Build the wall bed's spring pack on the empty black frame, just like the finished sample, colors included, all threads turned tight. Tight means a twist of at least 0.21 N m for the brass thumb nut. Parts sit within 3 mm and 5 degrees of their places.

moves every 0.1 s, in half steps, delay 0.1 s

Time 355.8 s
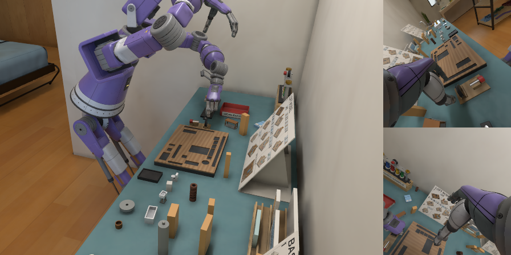C528 R530560572500600500596500474096t515488623i521606624m504606625r487607622e482552520 L530663604500600500519500598030t515484624i515423626m506457574r490460566e512598694

L494514500
L488526500
L486536502
L488538502
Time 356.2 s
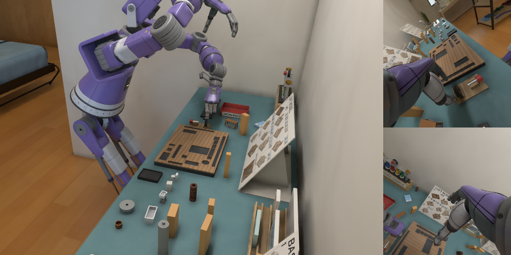C528 R530560572500600500596500474096t515488623i521606624m504606625r487607622e482552520 L528669604500600500519500598030t515484624i515423626m506457574r490460566e512600694

L492538502
L496534500500502498500
L498528500
L500520500500500500500
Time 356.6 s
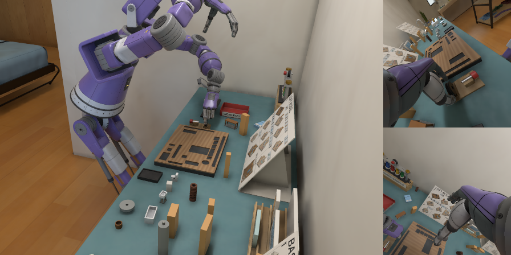C528 R530560572500600500596500474096t515488623i521606624m504606625r487607622e482552520 L527675604500600500520500598030t515484624i515423626m506457574r490460566e512603693

L500514500
hold
L500502500
hold
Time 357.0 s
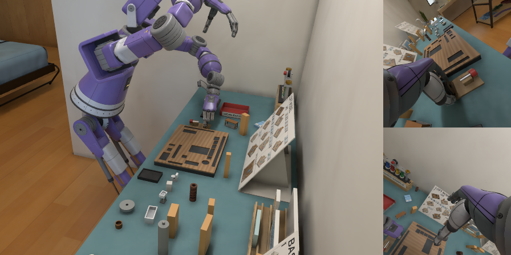C528 R530560572500600500596500474096t515488623i521606624m504606625r487607622e482552520 L527677604500600500519500598030t515484624i515423626m506457574r490460566e512604693

hold
L500500500500502500500t500494500i500506500
L500500500500504500500t500488500i500511500
L500500500500500500500t500496500i500503500
Lt500492498i500508498m500500498r500500498
L500500500500498500500t501486496i502514496m500500497r500500497
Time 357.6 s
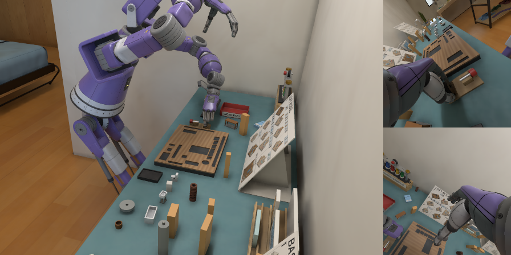C528 R530560572500600500596500474096t515488623i521606624m504606625r487607622e482552520 L527677604500600500520500598023t515479625i515427626m506457574r490460566e512605693

Lt501483496i502517496m500500497
Lt501482496m500500497r500500497
Lm500500497r500500497
Lm500500497
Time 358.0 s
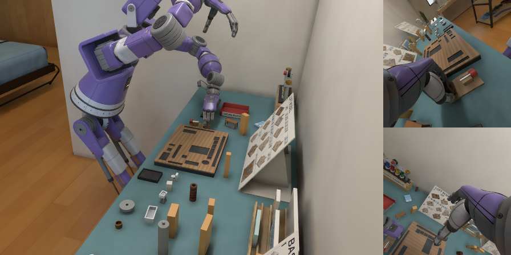C528 R530560572500600500596500474096t515488623i521606624m504606625r487607622e482552520 L527677604500600500519500598020t515477624i515428625m506456570r490460562e512604693

Lt502484496i502516496m500500497r500500497
hold
Lm500500497r500499497
L500498500
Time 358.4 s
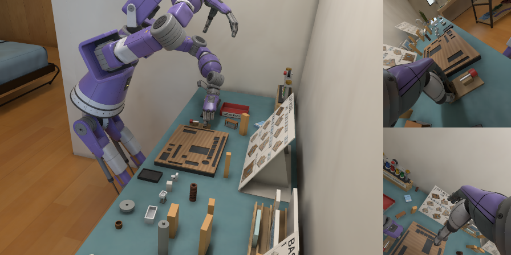C528 R530560572500600500596500474096t515488623i521606624m504606625r487607622e482552520 L527677604500600500519500598020t515477624i516428625m506456567r490460559e512604693

L500490500m500500497r500499498
L500478500e502484504
L500460500e502476506
L500444500m500499499r500499499e500472510
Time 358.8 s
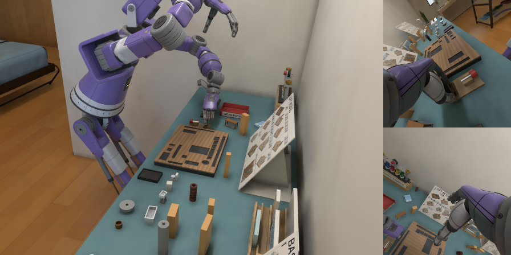C528 R530560572500600500596500474096t515488623i521606624m504606625r487607622e482552520 L527674604500600500519500598020t516477624i516428625m506456564r490458557e512602694

L500426500e500466510
L500416502
L502412508
L505420520
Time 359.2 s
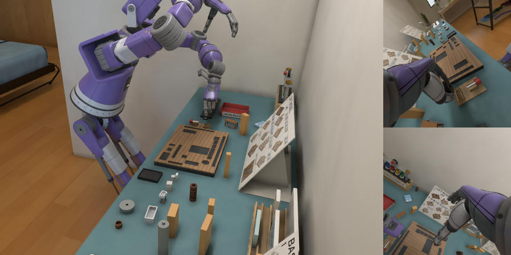C528 R530560572500600500596500474096t515488623i521606624m504606625r487607622e482552520 L527658604500600500519500598021t516477624i516428625m506455563r490458556e511595697

L511436542500502500500
L516454564
L521470589500504502500
L525482607502504502500e448486556
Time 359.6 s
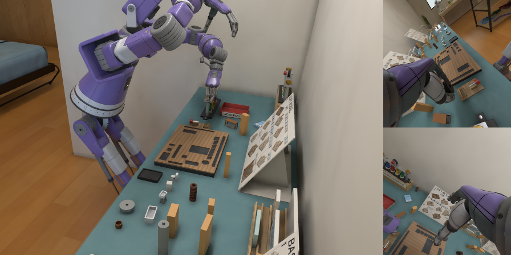C528 R530560572500600500596500474096t515488623i521606624m504606625r487607622e482552520 L530646615501600499520500598021t516477624i516428625m506455563r490458556e504591706

L528490617502504500500e444486554
L530490619500506500500
L530490621500506500500
L528492619
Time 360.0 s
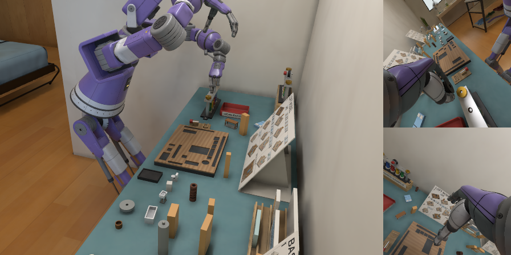C528 R530560572500600500596500474096t515488623i521606624m504606625r487607622e482552520 L535643639500600499524501597021t516477624i516428625m506455563r490458556e492589716

L525494605502504500500
L521496585
L516498560502504502500
L509498536
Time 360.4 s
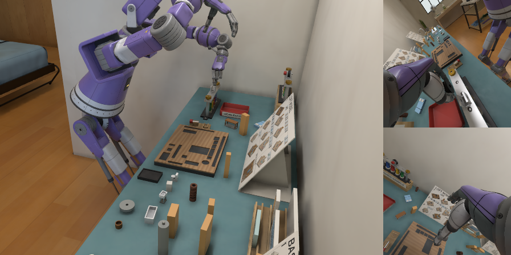C528 R530560572500600500596500474096t515488623i521606624m504606625r487607622e482552520 L540642660501600499526501596021t516477624i516428625m506455563r490458556e487588719

L505498518
hold
hold
hold
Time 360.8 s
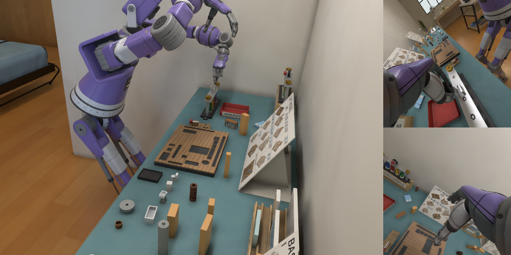C528 R530560572500600500596500474096t515488623i521606624m504606625r487607622e482552520 L540641663500600500527500596021t516477624i516428625m506455563r490458556e486588719

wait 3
L498502500
L496506500500500498500
L490510502
L488512504500500498500
